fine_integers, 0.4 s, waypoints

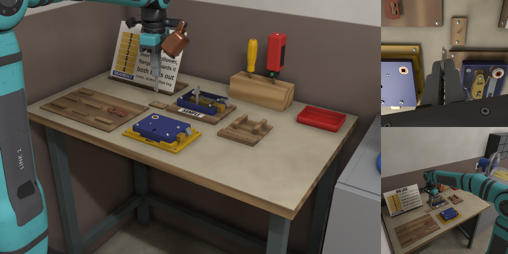R 642 -14 123, 0 0 -100, 100 8 0, 4. Camera -406 -599 582, 80 36 -47, 41 -91 0
64169,-1421,12251,21278,23075,-9,380

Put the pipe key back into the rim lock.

53567,-6568,11957,9524,29858,-76,0
